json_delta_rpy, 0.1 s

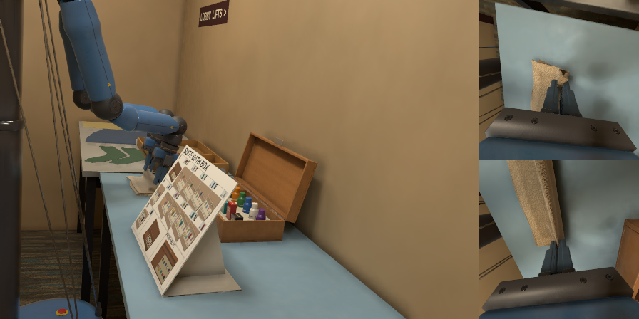R 403 2 874, -25 -1 -97, 97 2 -25, 5. L 398 202 875, -25 -1 -97, 97 2 -25, 10. Base. Camera 65 -1679 1344, 36 91 -20, 93 -34 11

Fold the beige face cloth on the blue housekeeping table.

{"right": {"position": {"x": 6.2, "y": -0.4, "z": -7.2}, "rotation": {"roll": 0.0, "pitch": 1.7, "yaw": 0.0}}, "left": {"position": {"x": 6.5, "y": 0.0, "z": -7.1}, "rotation": {"roll": 0.0, "pitch": 1.4, "yaw": 0.0}, "grip": 0.08}}
